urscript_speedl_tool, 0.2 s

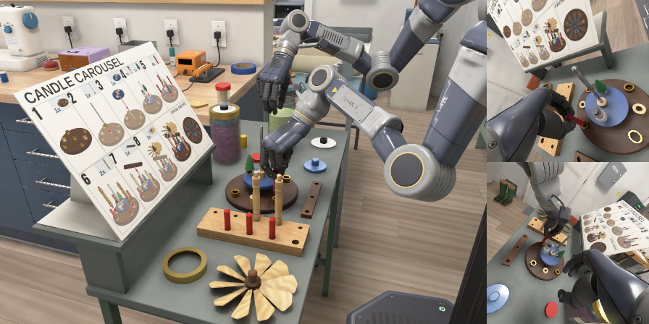R 83 387 1046, -4 100 -5, -54 -6 -84, 33, tips 14 23 124, 24 71 125, 7 71 125, -10 40 66, -22 39 59. L 71 473 834, 0 100 0, 94 0 33, 5, tips 15 -38 124, 24 -59 125, 6 -57 125, -10 -42 58, -22 -42 53. Base. Camera 1380, -1 47 88, 100 2 0

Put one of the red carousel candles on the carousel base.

speedl(in_tool([0.002, 0.000, -0.001, 0.00, 0.00, 0.00]), a=5) # right
rq_move(168) # right
set_thumb([0.000, 0.000, 0.000]) # right
set_index([0.000, 0.000, 0.000]) # right
set_middle([0.000, 0.000, 0.000]) # right
set_ring([0.000, 0.000, 0.000]) # right
set_little([0.000, 0.000, 0.000]) # right
speedl(in_tool([0.000, 0.003, 0.011, 0.00, 0.00, 0.00]), a=5) # left
rq_move(255) # left
set_thumb([0.000, 0.000, 0.000]) # left
set_index([0.000, 0.000, 0.000]) # left
set_middle([0.000, 0.000, 0.000]) # left
set_ring([0.000, 0.000, 0.000]) # left
set_little([0.000, 0.000, 0.000]) # left
set_base([0.000, 0.000, 0.00])
